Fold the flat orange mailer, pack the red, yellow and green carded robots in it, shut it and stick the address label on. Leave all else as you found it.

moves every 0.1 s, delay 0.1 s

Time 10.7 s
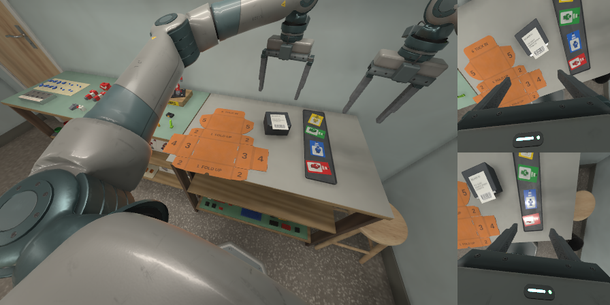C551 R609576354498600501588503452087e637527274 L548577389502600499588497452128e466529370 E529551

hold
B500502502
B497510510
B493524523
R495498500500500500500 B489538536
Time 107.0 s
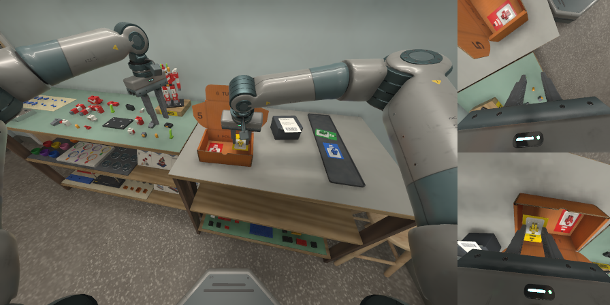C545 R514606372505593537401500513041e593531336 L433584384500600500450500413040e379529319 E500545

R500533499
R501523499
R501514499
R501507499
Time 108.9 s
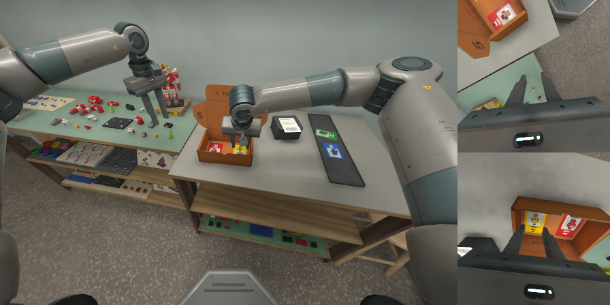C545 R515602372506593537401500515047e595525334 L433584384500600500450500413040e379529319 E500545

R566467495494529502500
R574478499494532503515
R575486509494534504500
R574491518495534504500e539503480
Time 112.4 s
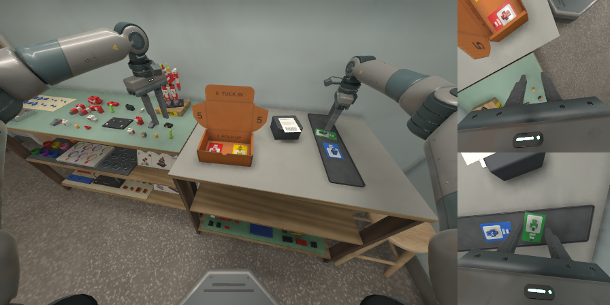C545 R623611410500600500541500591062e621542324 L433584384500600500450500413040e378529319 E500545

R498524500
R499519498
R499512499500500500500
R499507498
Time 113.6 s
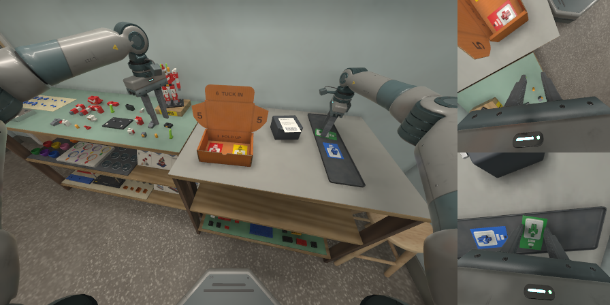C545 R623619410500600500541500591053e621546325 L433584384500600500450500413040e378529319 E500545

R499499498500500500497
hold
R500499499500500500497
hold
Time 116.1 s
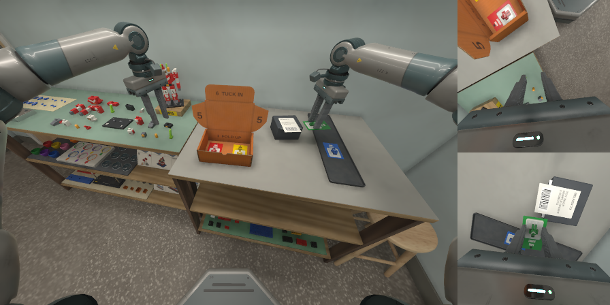C545 R588593388501600501485499599041e632531314 L433584384500600500450500413040e379529319 E500545

R429497454499469501500
R429499454499469500500
R428500454499468500500e481496515
R428500455499468501500e476495518
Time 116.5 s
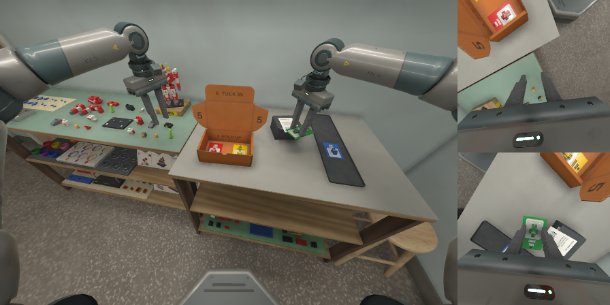C545 R568592375501600501456499590041e630530316 L433584384500600500450500413040e379529319 E500545

R427501458498468501500e469494522
R424503471498468501500
R421505486499468500500
R420507503499468500500
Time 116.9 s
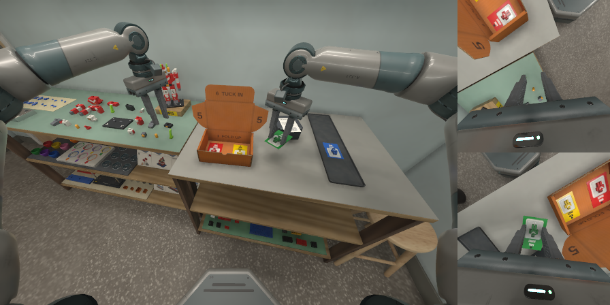C545 R541593363501600500423500564041e616528325 L433584384500600500450500413040e379529319 E500545

R420509513500469501500
R421509519500469501500
R422509521500470501500e425510528
R430508519500472501500e429507522
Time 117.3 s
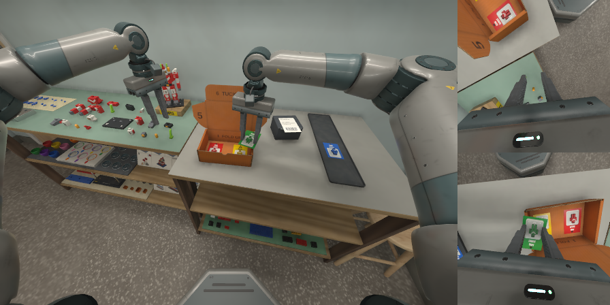C545 R515596369501600500406501533041e593530336 L433584384500600500450500413040e379529319 E500545

R441507516500477501500
R462505510501485501500
hold
hold
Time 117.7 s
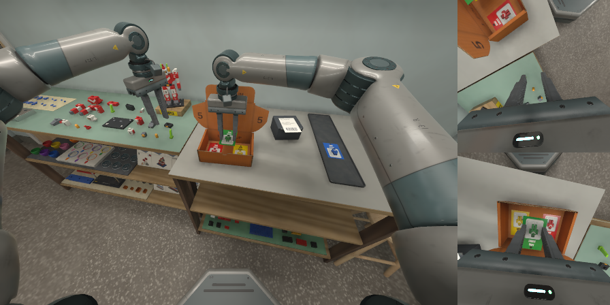C545 R499598373501600499401501513041e578532340 L433584384500600500450500413040e379529319 E500545

hold
hold
hold
hold
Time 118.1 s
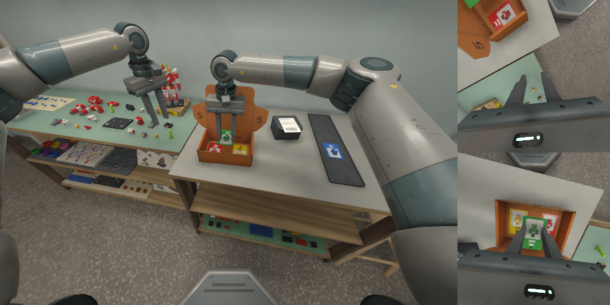C545 R499598373500600500401500513041e577532340 L433584384500600500450500414040e379529319 E500545

hold
R503499500
hold
hold
hold
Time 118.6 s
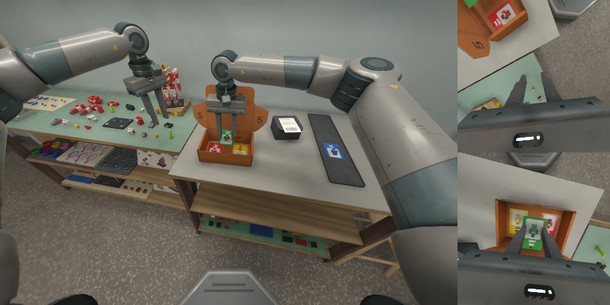C545 R499598373500600500401500513041e578532340 L433584384500600500450500413040e379529319 E500545

hold
R500510498
R499521497
R500535497
R500542498
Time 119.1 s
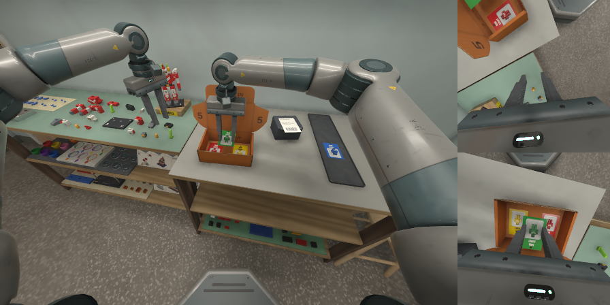C545 R499601373500600500401500513041e578533340 L433584384500600500450500413040e379529319 E500545

R501542499
R501536498
R501525499
R501516498
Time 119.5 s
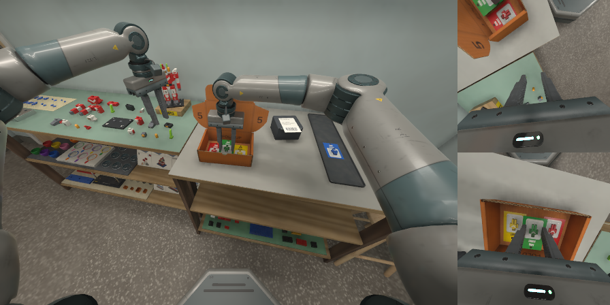C545 R499616373500600500401500513041e578543341 L433584384500600500450500413040e379529319 E500545

R501508499
R501504499500500500506
hold
hold
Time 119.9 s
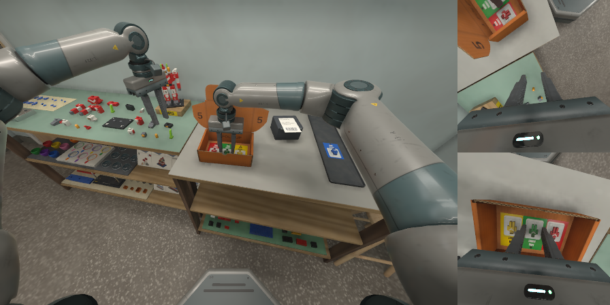C545 R499619373500600500401500513047e578544341 L433584384500600500450500413040e379529319 E500545

R500500499
hold
hold
R501499499
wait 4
R501485499 L506495502500498500500
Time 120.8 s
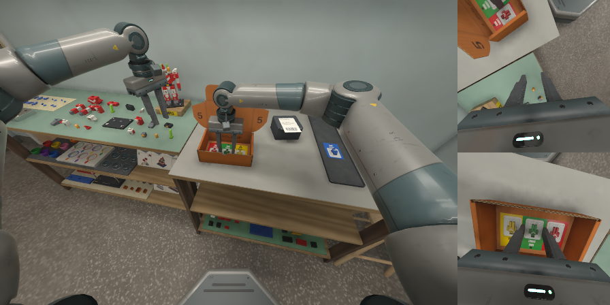C545 R499620373500600500401500513047e578544341 L433584384500600500450500413040e379529319 E500545

R501469499 L511491505499496500500
R501448498 L517485509499493501500
R501435497500501500500 L522482511499492501494
R502426492500504500500 L525480513499490501500
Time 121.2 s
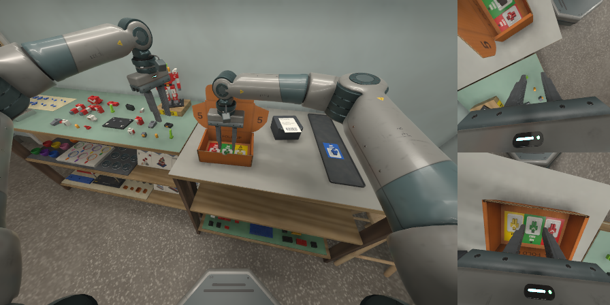C545 R499606372500600500401500513047e578537340 L437581387500600499455499410034e384527322 E500545

R504424486500507500500e501456492 L526479514498490501500
R506424480500511500500e503455490 L526478515498489501500
R510427479499516499497e506455487 L526478515498490501500
R520437489498529499500 L526478515499490500500
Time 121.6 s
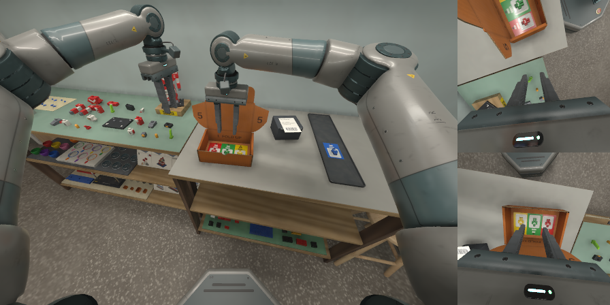C545 R500581368500600500403500524044e580521337 L445574392499600496467496406034e396522328 E500545

R531450502498543499497 L526479514499490500500
R540466515497553498500 L526479515499489501500
R544477522497558498497 L527480515499489501500
R546483526497559498500 L529481513499490501500
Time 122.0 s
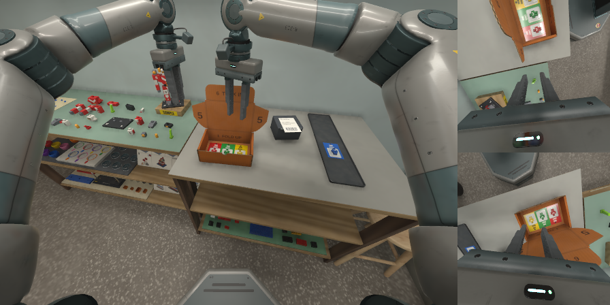C545 R510568370501600498423502564038e584514334 L453568397499600494477494403034e405519331 E500545

R546485528498560498497e516490492 L530484510499492501500
R546486531498560498500e513491493 L533490506499494501500
R544489534498557498500e507494496 L534496501500496500500
R535496539499543498500e496502502 L531501499
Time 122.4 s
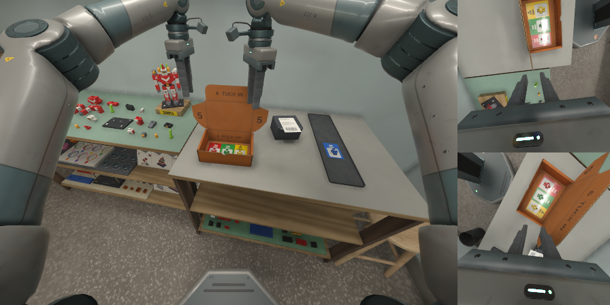C545 R525564379500600494482506598035e589510331 L462564400499600492486492401034e418517334 E500545

R524504540499526499500e485508507 L526503497
R512506529500512499500 L516503497500500500500
R505504516
hold
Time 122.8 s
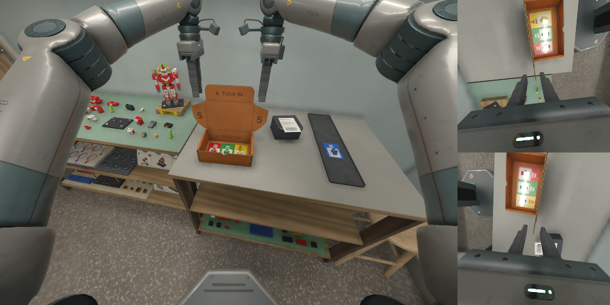C545 R532564391499600492513509599035e588511331 L470564400499600493487493401034e424516335 E500545

hold
hold
hold
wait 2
R498500498
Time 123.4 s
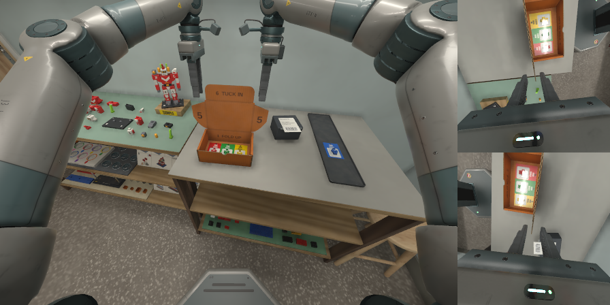C545 R533564392499600492513508599035e587511332 L471564400499600492487492401034e425517335 E500545

hold
hold
hold
hold
R499515496501498500500 L500515496501501500500
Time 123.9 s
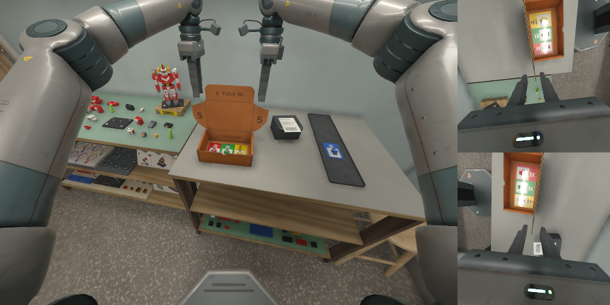C545 R532565392499600492513508599035e587511332 L471564400499600492487492401034e425517336 E500545

R499529494502497500500 L500530494502501500500
R499537494502497500500 L499537493502501499500
R500533497 L499532495
R500522497 L500522496
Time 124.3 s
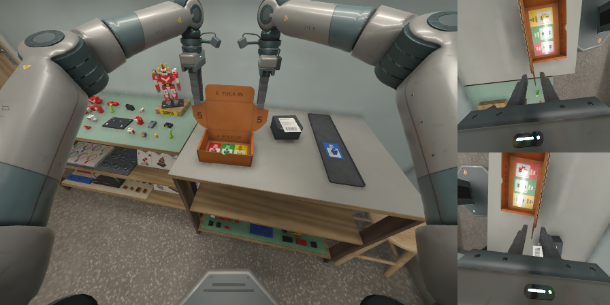C545 R532575391500600494510506599035e591515332 L470575398499600494486494401034e419522336 E500545

R500512498501501500465 L500513497501499500466
R500505497501506500500 L500505497500494501500
R500501496501514499500 L499501495500487501500
R498500492501530499500 L500499491502471501500
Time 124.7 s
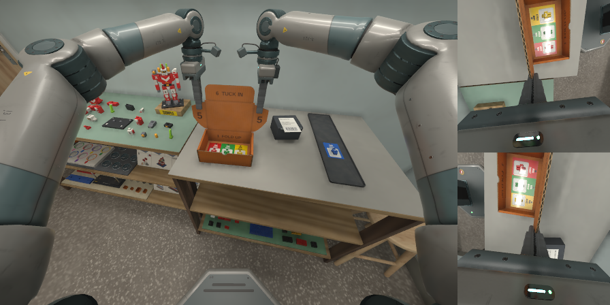C545 R532578390499600495514505599002e592517333 L471578398499600495489495401002e417523336 E500545

R496500487502545498500e503488495 L501499487503455501500e487491494
R493500485503556498500e503480492 L502499484504443501500e486486492
R491500484504562498500 L504500484504438500500e488483492
R489500486503565499500 L507500485503435500500e492487493
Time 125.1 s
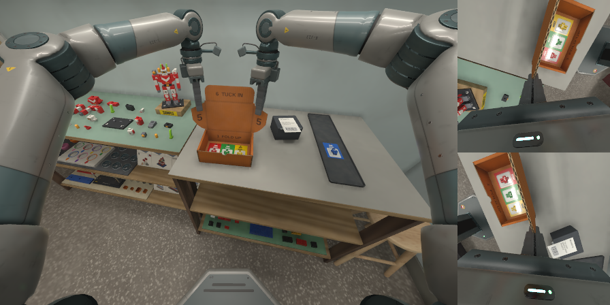C545 R530578387500600499566501575002e594511330 L471578394500600499546499411002e412519334 E500545

R488500489503567500500 L509500486503434499500
R487501491504565501500 L510500487504435498500
R487501491506561501500 L510501488506439497500
R488504487513548502500 L507504485512452495500
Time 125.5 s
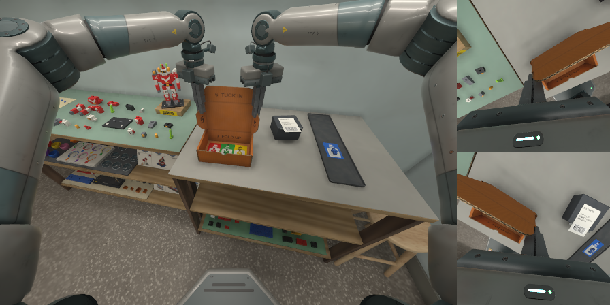C545 R526578383500600504599499511002e592504328 L474578390500600504594501465002e409515331 E500545

R491507482521533501500 L503506481519467493500
R494511477528518499500e508468479 L499511476527482493500
R495515473533508498500 L497515473532492494500
R497519473534503496500 L496518473534497495500
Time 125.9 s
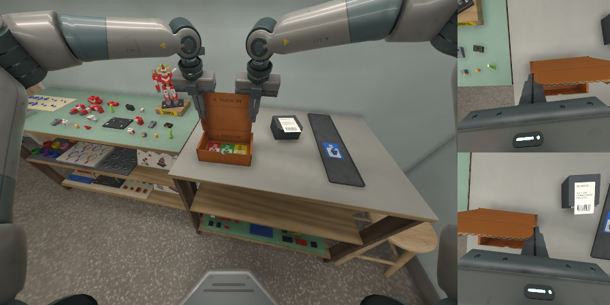C545 R524581377505595532598501481002e595494321 L475582383504595532600498493002e396512325 E500545

R499522475535500495500 L496521476535500496500
R500524479534499494500 L496523479534501497500
R500527483533498494500 L497526484533502498500e488531505
R501530488530497493500e456530531 L497529488531503499500e496540511
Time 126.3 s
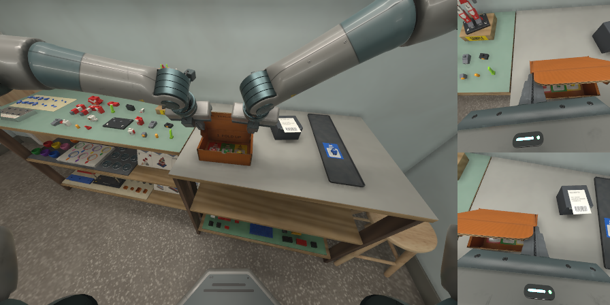C545 R523589370509574566599503484002e587490322 L474589377508574567600497491002e387517322 E500545

R501531491524497493500e464546536 L498529492525503500500
R501530494517497494500e476555535 L498528495518503502500
R501526496510498496500e486547526 L499524497511502502500
R501521498504499498500 L500519497505501502500
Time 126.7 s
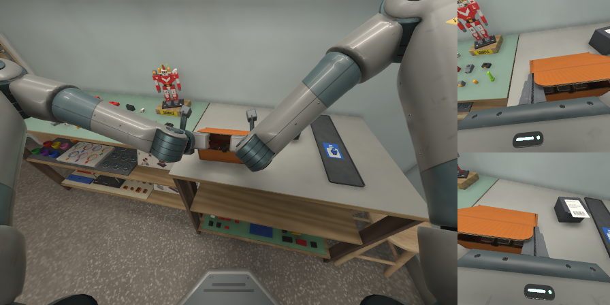C545 R523597368511553584599499487002e575505333 L474598374511553584599500487002e388530327 E500545

R502513500497499499500 L500510499498500502500
R502503502490500501500 L500500501490500502500
R503491505480500502500 L501489505480500504500
R503482508472500503500e549465472 L501480507473499505500
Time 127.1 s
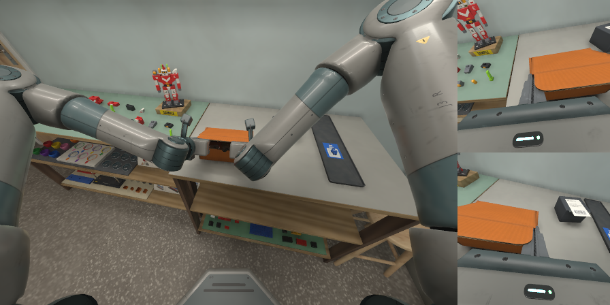C545 R523598368511557581599498488002e578505332 L474599375511558581599502486002e388529326 E500545

R504476510467500504500e551465468 L501473510468499505500
R503472512466500505500e549482476 L501470513467499504500e505468491
R503472513467501505500e541500486 L502470514468499503500e508491502
R501478511475500505500e527507495 L501477511477499502500e508504506
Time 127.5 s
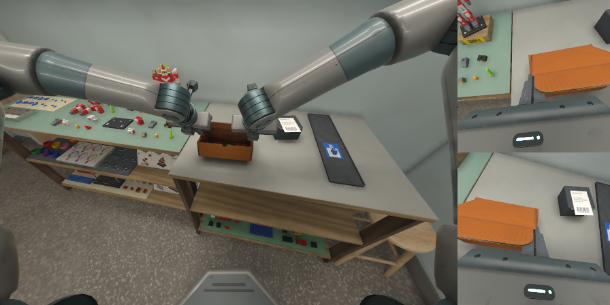C545 R524590372508583555599498488002e593497324 L474590378506584553599502486002e389516323 E500545

Re514506499 L501486506e506505506
L500493501496500500500
hold
hold
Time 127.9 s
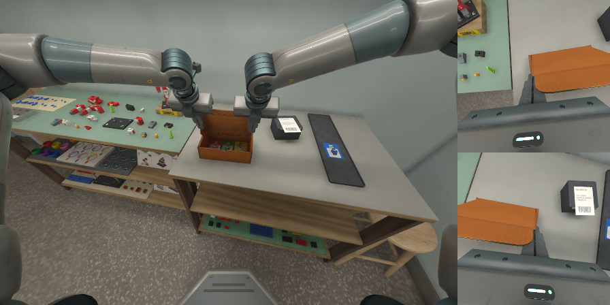C545 R524588373506589544599499489002e597498323 L474588379505590543599501486002e391517324 E500545

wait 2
R501499499
R502499499 L501498500
L502498500
hold
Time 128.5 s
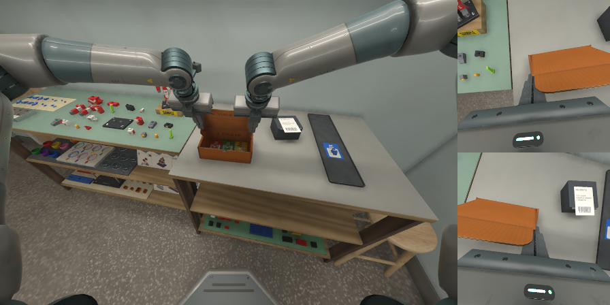C545 R524588373506589544599499489002e597498323 L474587380505590543599501486002e391517324 E500545

R501499499
hold
hold
R498491493504502500520 L498491494506500498520
R497483486508503500500 L496483489510500497500
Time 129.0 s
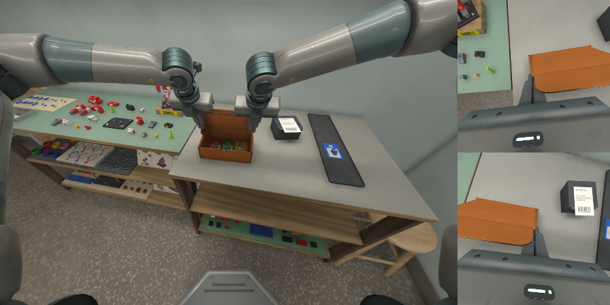C545 R524587373506589545599499489007e597498322 L474587379505590544599501486010e390517323 E500545

R498476476509503500500 L492476480511500497500
R504474471 L486474475
R519476472502501500500 L474475479502500500500
R534480479497500502500e540491473 L464476485498502502500e469492473
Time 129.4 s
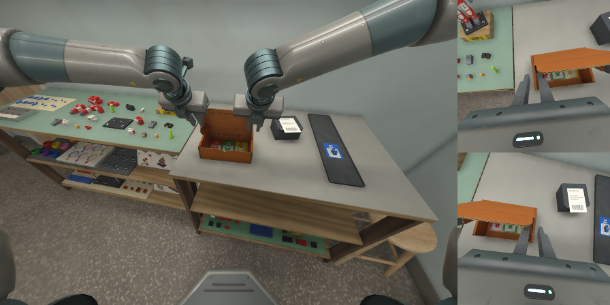C545 R524580366508585552599500486022e597493320 L471580374508585552599500486022e385515319 E500545

R544492497493497511500e567511469 L468472488500513509500e474489473
R546505516489495521500e587539468 L481465486503525516500e483482477
R541516537486494527500e581558479 L497460484506537522500e495478483
R532523556483494525500 L509459485507544527500e504474489
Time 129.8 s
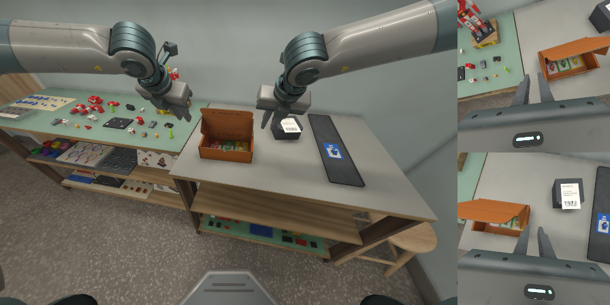C545 R539579368490590542598516490022e623500308 L462569369508585552592514464022e376508309 E500545

R519524568482495520500 L518463487507546529500
R507523571482495514500 L525469491507545529500
R497522568483496511500 L532475495506543528500
R481523562484496508500 L541479504504542527500
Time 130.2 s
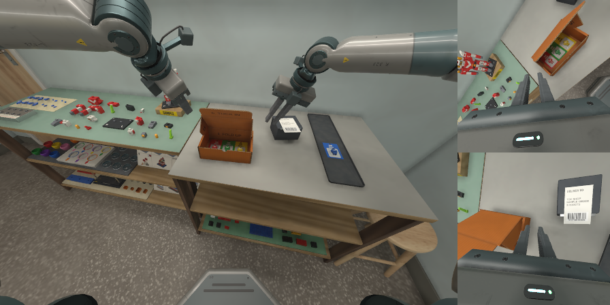C545 R544586388471593523594532490022e626513313 L468559366508583555560540431022e379502308 E500545

R465524554485497506500 L549483514502541526540e548482521
R443525539488497503500 L555486526500539525540
R426524524491498501540 L556489533499536523536
R414523512494498499540 L543492527499526516500
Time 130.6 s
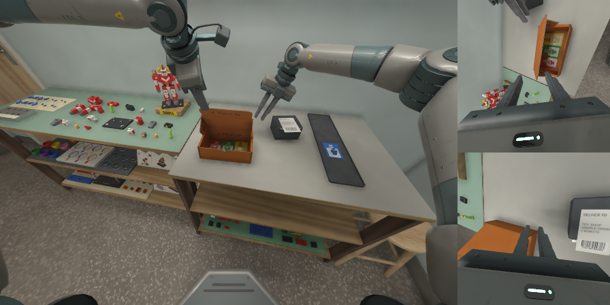C545 R529595406464593505592536487027e601527332 L486553373507585552503552414079e399494316 E500545

R411522506495499498540
R418530497496499498512 L508497504
R431538488496500499500
R454533486e465516508 L500499499
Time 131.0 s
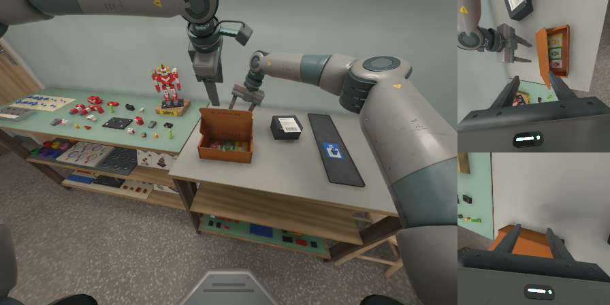C545 R502605406466594498593534486070e578533340 L492552376507586550488551415078e406494319 E500545

R478520491499500500500e482509503
R493506496e492503501
Re496504501
hold
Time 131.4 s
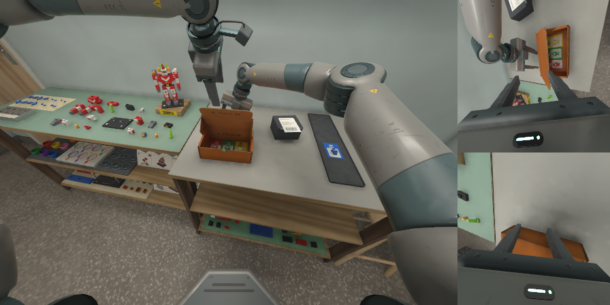C545 R497610404466594497593533485070e574535341 L492552377507586551488551415078e406494319 E500545

hold
hold
hold
R500500494 L501507504499500500500
R499501491 L502514508
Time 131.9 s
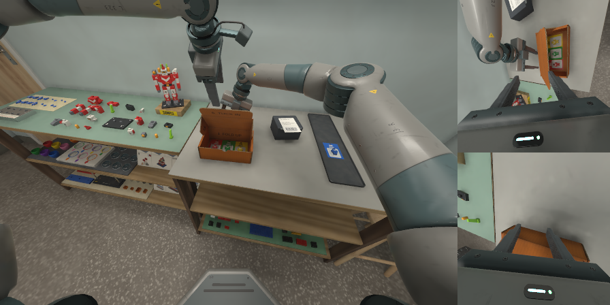C545 R496610404466594497593533486070e574535341 L492552377507586550488551415078e406495320 E500545

R500501491 L502517509
R500501495 L502513505
R501499498500499500500 L501510497502500500500
L499509490504500500500
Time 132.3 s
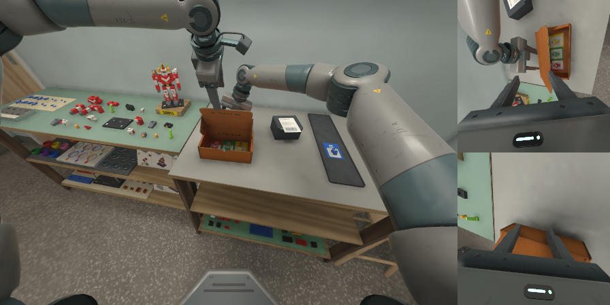C545 R496611402466594497593533486070e575534341 L493557379507586550488550414078e406497322 E500545

R500499499 L498514483508500499500
L497519479510500499500
L497528475511500498500e491506499
L497534474512500498500
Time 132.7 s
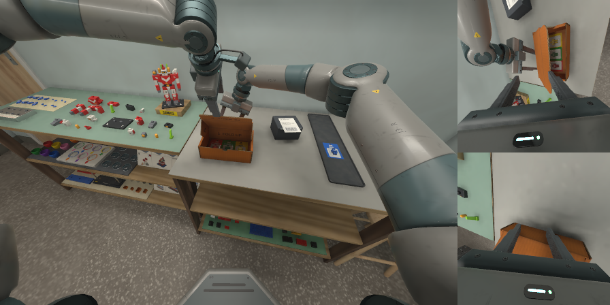C545 R496611403466594497593533486070e575535341 L492563373508581558489558419079e404498321 E500545

L497539478511500498500
R500499497500500500500 L498539483509500499500
L499535493
L501529501
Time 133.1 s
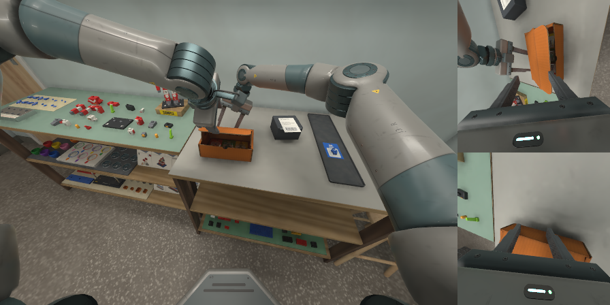C545 R497611404466594498593533486070e575535341 L491574366509576564490565425079e403502323 E500545

L501525508501500500500
L502523511498500500500
L501522511493500501500e503514508
L501521510488500501500e504510506
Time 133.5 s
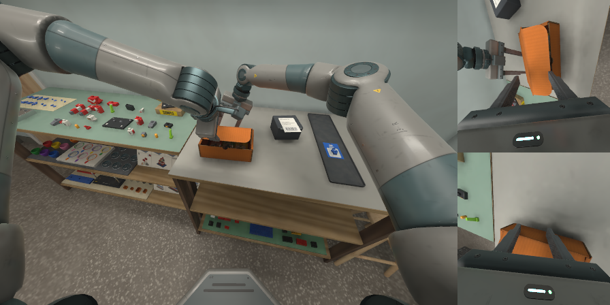C545 R497611403466594498593533486070e575534341 L491582367508578562489562422079e404507326 E500545

L502520511490500501500e504511507
L502519511494500501490
L501519511
L501517509
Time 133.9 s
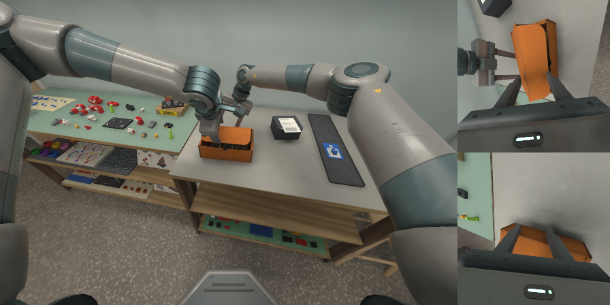C545 R496611403466594498593533486070e576534341 L492589371507584553488554417069e406510328 E500545

L501511506
L501506503
hold
L500500500501500500488
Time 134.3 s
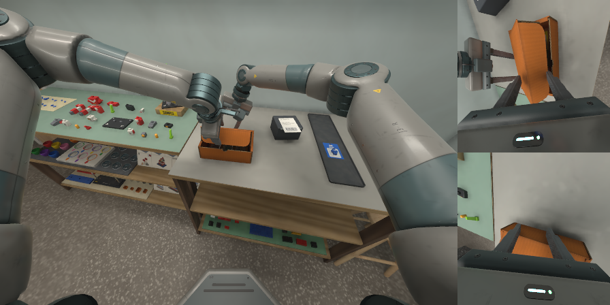C545 R496611402466594498593533486070e576534341 L492592372507584553488554417069e406512329 E500545

L500499500
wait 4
L500502500
L501506499501501499500
L500509498
